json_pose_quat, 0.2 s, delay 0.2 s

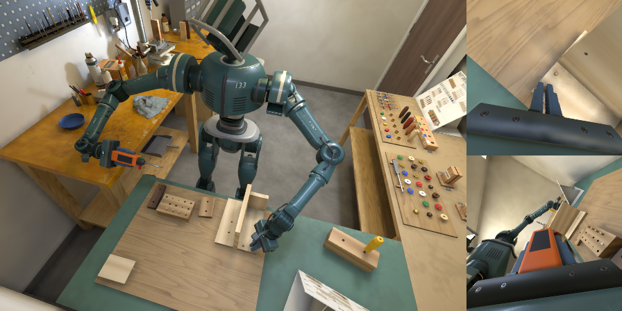R 418 -302 270, 1 100 -1, 64 -2 -77, 42. L 535 252 47, 20 -36 -91, -86 -50 1, 6. Base. Camera 907 216 978, -66 -14 -74, -26 96 5
{"right": {"position": [0.418, -0.302, 0.270], "rotation": [0.660, -0.671, -0.237, -0.240], "gripper": 0.042}, "left": {"position": [0.535, 0.252, 0.047], "rotation": [0.110, 0.847, -0.487, 0.182], "gripper": 0.006}, "base": [0.000, 0.000, 0.000]}

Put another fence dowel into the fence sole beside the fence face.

{"right": {"position": [0.419, -0.301, 0.270], "rotation": [0.661, -0.671, -0.237, -0.240], "gripper": 0.032}, "left": {"position": [0.534, 0.252, 0.044], "rotation": [0.111, 0.847, -0.487, 0.181], "gripper": 0.020}}
